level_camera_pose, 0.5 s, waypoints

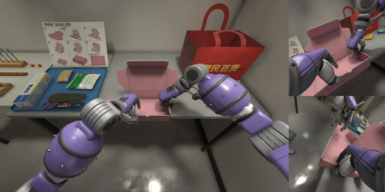R 119 464 332, 17 99 -3, -97 17 17, 0, tips 16 38 123, 19 55 122, 6 45 63, -10 43 55. L -29 411 274, 27 95 13, -15 17 -97, 17, tips 15 -24 124, 16 -69 126, 6 -43 74, -10 -40 66. Base. Head 0 49. Camera 1264, 0 75 66, 100 0 0
R530616333517599497403517517000t500500500i500500500m500500500r500500500 L493603318527595513485517403017t500500500i500500500m500500500r500500500 B500500500 E500500

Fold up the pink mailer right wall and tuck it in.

R530618333517599497403517517000t504530485i501480490m500501501r500499501 L493608318527595513485517403018i500500499r499500500 B501500500
